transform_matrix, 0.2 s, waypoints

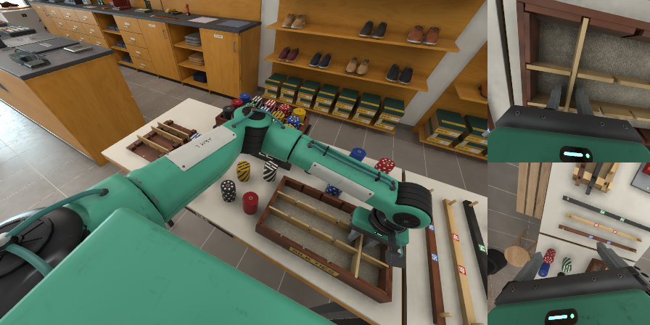R 703 -422 262, 0 1 -100, -92 -40 0, 110. L 434 -188 30, 0 0 -100, 9 100 0, 28. Base. Camera 127 32 565, 61 30 -74, 43 -90 0
right matrix: 0.398 -0.917 -0.003 0.703 -0.917 -0.398 0.007 -0.422 -0.007 0.000 -1.000 0.262; gripper: 0.110
left matrix: -0.996 0.087 0.000 0.434 0.087 0.996 -0.001 -0.188 0.000 -0.001 -1.000 0.030; gripper: 0.028
base: 0.000 0.000 0.000

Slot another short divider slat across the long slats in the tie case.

right matrix: 0.398 -0.917 -0.003 0.703 -0.917 -0.398 0.005 -0.422 -0.006 0.001 -1.000 0.262
left matrix: -0.996 0.088 0.000 0.434 0.088 0.996 -0.002 -0.186 -0.001 -0.002 -1.000 0.049
